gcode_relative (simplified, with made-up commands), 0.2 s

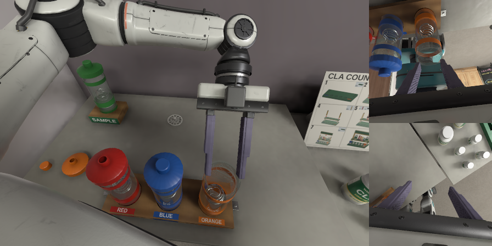R 368 -309 276, 1 0 -100, -50 -86 -1, 100. L 303 3 214, -68 -18 -71, 26 -97 0, 53. Base. Head 21 48. Camera 144 28 509, 63 24 -74, 36 -93 0

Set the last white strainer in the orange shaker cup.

G4 P0
